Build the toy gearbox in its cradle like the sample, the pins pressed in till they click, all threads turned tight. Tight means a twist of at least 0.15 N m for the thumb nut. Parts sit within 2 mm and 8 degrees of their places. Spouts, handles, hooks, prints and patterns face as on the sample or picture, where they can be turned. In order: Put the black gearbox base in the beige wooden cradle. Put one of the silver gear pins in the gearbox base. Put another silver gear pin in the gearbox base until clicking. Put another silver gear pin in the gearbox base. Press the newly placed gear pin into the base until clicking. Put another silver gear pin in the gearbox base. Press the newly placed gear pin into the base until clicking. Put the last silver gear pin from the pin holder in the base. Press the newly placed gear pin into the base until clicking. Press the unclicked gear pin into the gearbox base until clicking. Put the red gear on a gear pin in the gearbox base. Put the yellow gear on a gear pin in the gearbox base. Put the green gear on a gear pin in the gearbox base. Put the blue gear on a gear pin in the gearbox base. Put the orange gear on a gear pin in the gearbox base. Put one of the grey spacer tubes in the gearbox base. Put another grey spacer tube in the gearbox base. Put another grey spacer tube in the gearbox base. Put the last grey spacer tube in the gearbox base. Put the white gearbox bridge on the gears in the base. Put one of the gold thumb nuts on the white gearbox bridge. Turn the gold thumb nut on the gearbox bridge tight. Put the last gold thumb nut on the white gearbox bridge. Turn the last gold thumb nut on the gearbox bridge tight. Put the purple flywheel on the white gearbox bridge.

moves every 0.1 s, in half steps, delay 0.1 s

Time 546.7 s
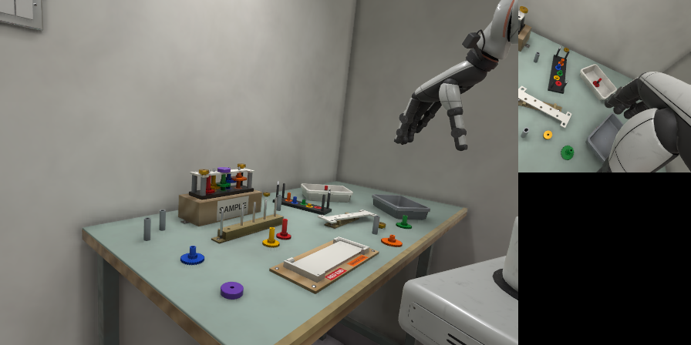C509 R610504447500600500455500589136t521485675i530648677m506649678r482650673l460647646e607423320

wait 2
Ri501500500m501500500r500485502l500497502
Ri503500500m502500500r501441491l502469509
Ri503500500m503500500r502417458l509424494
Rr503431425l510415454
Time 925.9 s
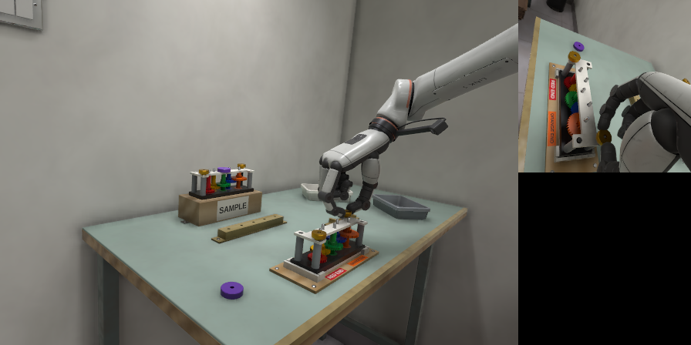C509 R552547411500600500403500475004t516548654i533584657m509563601r486559591l470558582e616459329

Rt509503498i494497497
Rt508503498i497496498
Rt505503499
Rt503500500i500499499
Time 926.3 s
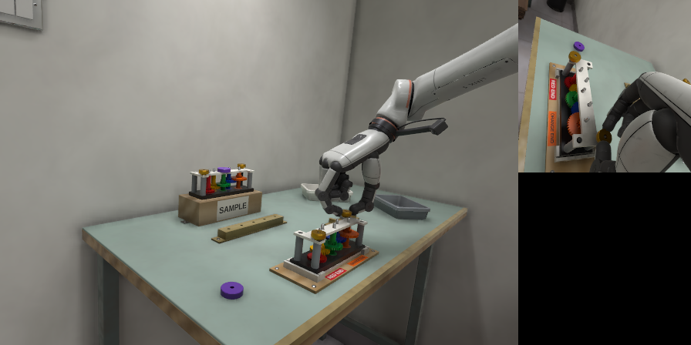C509 R552547411500600500403500475007t524546653i525586657m509563601r486559591l470558582e616459329

Rt502495501i499503500
Ri499505500
Rt501496500
Rt499498500
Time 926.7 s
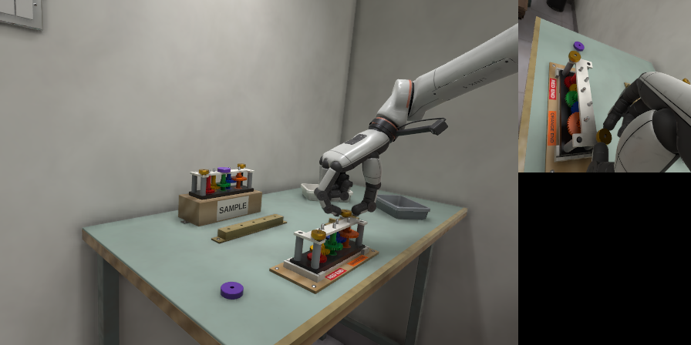C509 R552547411500600500403500475013t526542654i525590657m509563601r486559591l470558582e616459329

Ri501500500
Rt498499500
Rt500501500i499500500
Rt499501500i499501499m500499504r500499502l500499501
Ri499501500m500500503
Rm500500503r500499502l500499501
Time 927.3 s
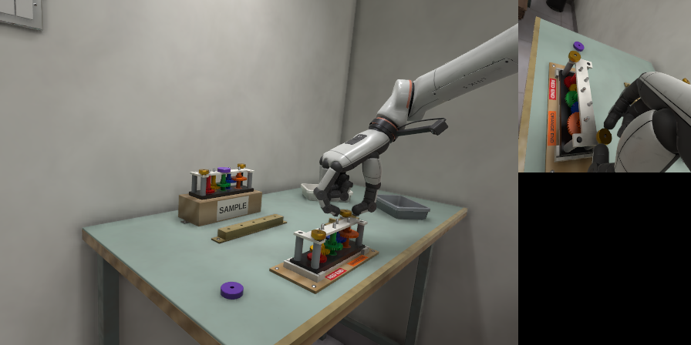C509 R552547411500600500403500475014t525541654i524592656m509562603r486558592l469557583e616459329

Rl501499501
R500498496499500502500r500499501
Rm500500501l501499501
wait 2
Rt500505501i501494500
hold
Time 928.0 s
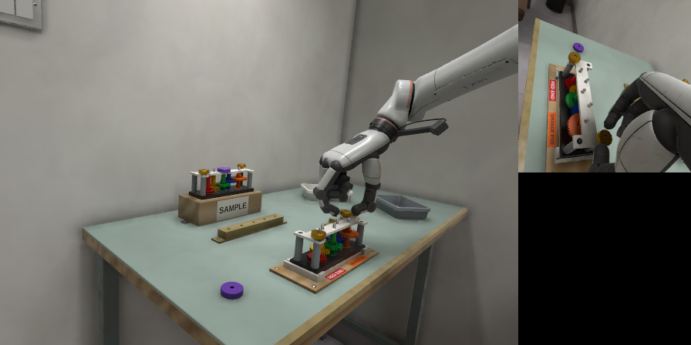C509 R552547410500600500403500475014t524541654i524592657m509562605r486557594l470555585e616459329

Rt500504500i501494499
Rt500497500i500494500
Rt501504497i501493497m500500498r500500498l500500499
Rt502512494i503487493m500499495r500500496l500500497
Rt503520491i504483489r500500496l501501496
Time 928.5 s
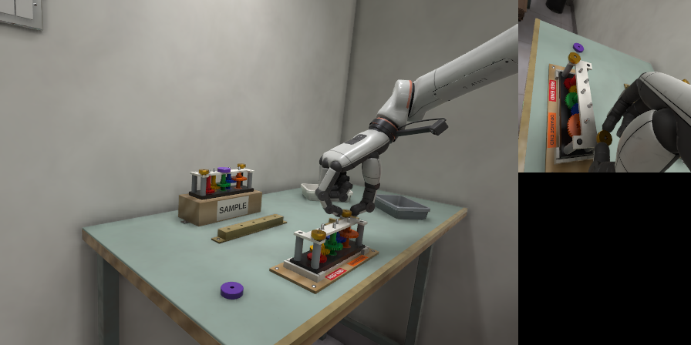C509 R552547410500600500403500475008t524544654i525585657m509562604r486557593l470555584e616459329

R503498499t502518492i503484491m500500495r500500496l501501496
R503498499500506500500t502519493i503482491m500500495r500500496l501501496
R503498499500516500500r500500496l501501497
R503498499502524501500m500500496r500501496l501501497
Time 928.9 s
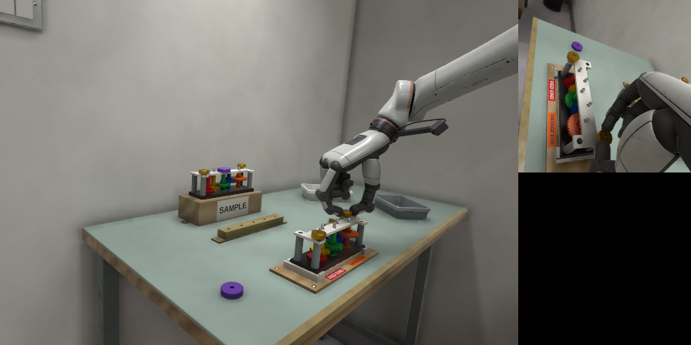C509 R552548411500600499402500479005t524547654i528585656m509562597r486557587l470556579e616459328

R503498499502528501500m500500496r500501496l500501497
R504498497500528500500
R503500499500528500500t504518492i500481490m500500496r499501496l500501497
R503500499502528501500
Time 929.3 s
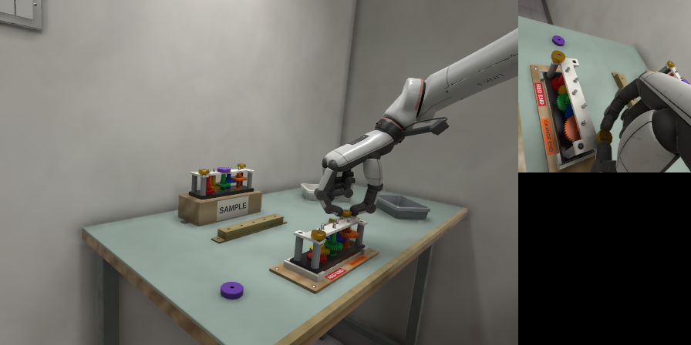C509 R552547411500600499400500499005t522547654i529585656m509562593r486558583l470558575e618457323

R503498499502528501500t505518492m500501497r499502498l500501498
R504500500502526501500
R504500500502528501500m500502499r500502499l500501499
R504500500502528501500
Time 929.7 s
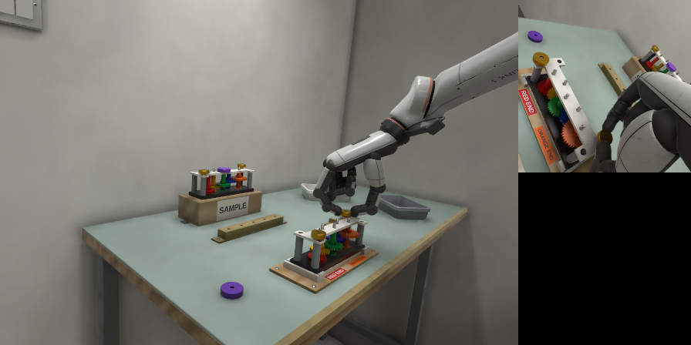C509 R552547410500600500402500519005t523547654i525585656m509563589r486559580l469559573e620456316

R504500500502528501500
R504500500500528500500
R504500500500528500500
R504500500503528499500
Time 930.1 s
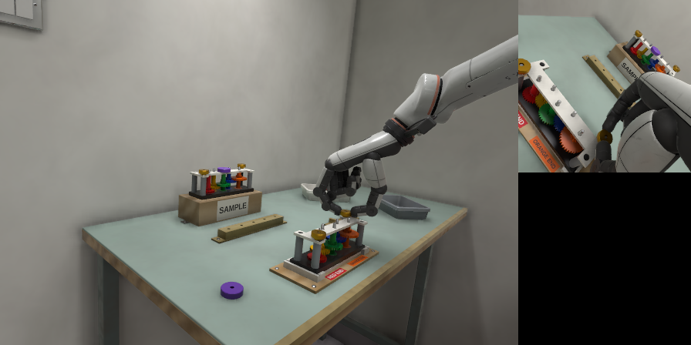C509 R552547410500600499408500540006t523547654i525585656m509564589r486560580l469560572e622455310

R506500501503528499500
R506500501500528500500
R504500500500528500500
R504502500502524501500
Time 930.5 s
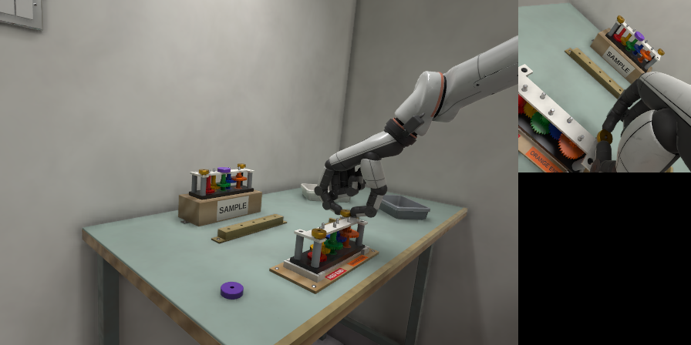C509 R552547411500600499418500558006t523547654i525585656m509564589r486560580l469560572e624455306

R506502501502516501500
R506500501500512500500
R500500500500496500500
hold
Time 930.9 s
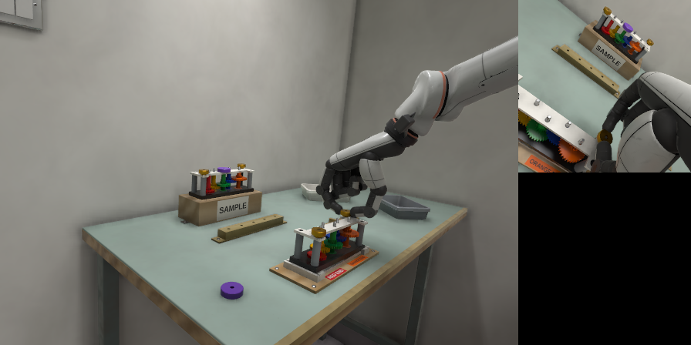C509 R552547411500600500425500566006t522547654i525585656m509564589r486560580l469560572e625455303

hold
hold
hold
R504500500500508500500t506518492i504482490r500501499
R504500500500514500500
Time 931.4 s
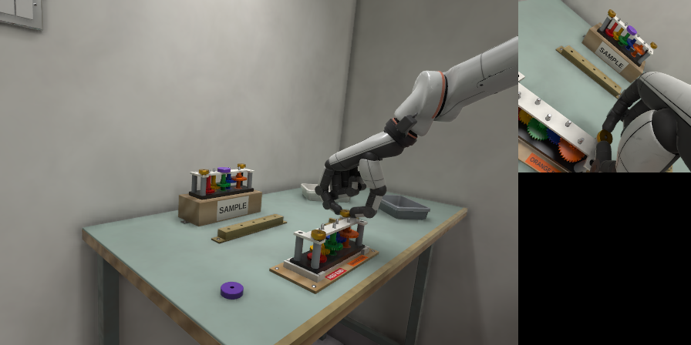C509 R552547410500600500423500563006t523547654i525585656m509564589r486560580l469560572e624455304

R504500500500516500500
R503500499500516500500
hold
hold
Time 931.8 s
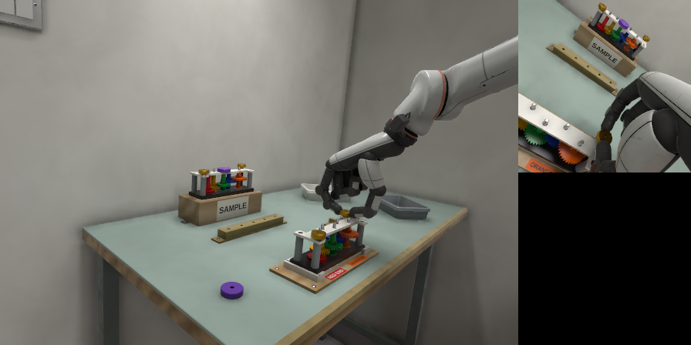C509 R552547410500600500430500571006t523547654i528585656m509564589r486561579l469560572e625455302

hold
Rt503509497i500490496
Rt499500500i500499500
Rt500499500i500501500
R504500500t501499500i501501500
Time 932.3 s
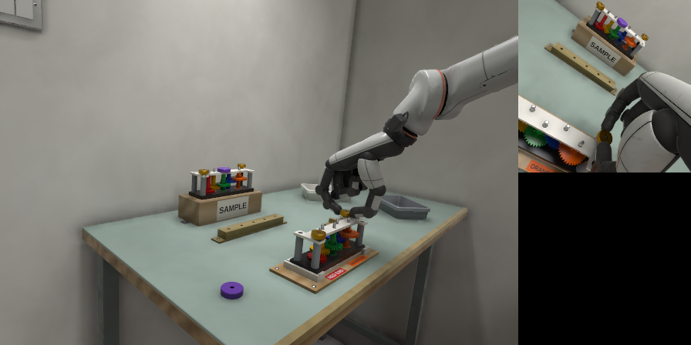C509 R552547410500600500430500572008t522545654i527586657m509564589r486561579l469560572e625455302

Rt501498500i500502500
Rt501497500i500502500
Rt501495500i499505499m500499506r500500504l501498504
Rt501497500i498505499m500499508r500498505l500498504
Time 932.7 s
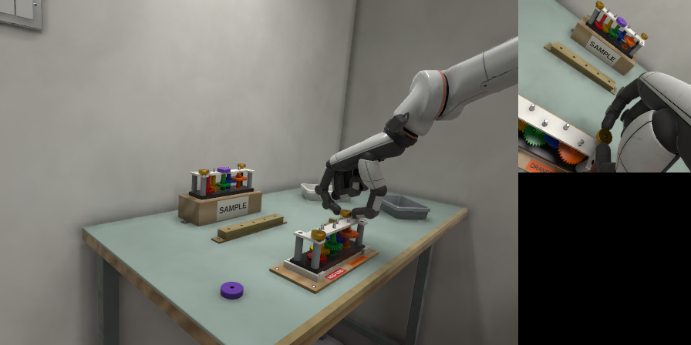C509 R553547411500600500430500572012t523543654i528589657m509564589r486561579l469560572e625455302

Ri497504500m500500508r500497510l501497508
Ri498501500m500500508l500499505
R501490498i499499500m500499507r499500505l500500504
R501474498t501501501m500499506r500500503l500500502
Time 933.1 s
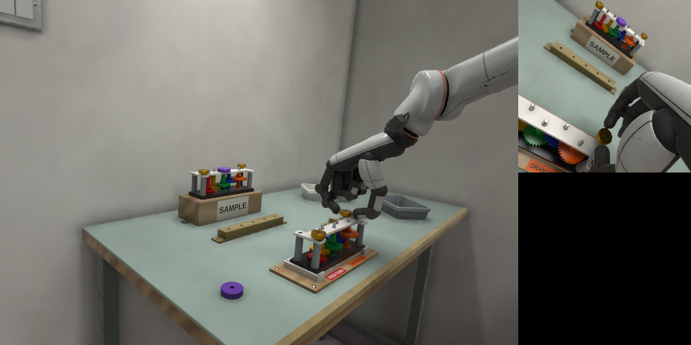C509 R553547410500600500431500572016t523540654i525593656m509563601r486558590l469557580e625455302

R497458496r500500503l501500502
R490450488l501500502
R478460476500502500500r500499502l501500502
R461480461
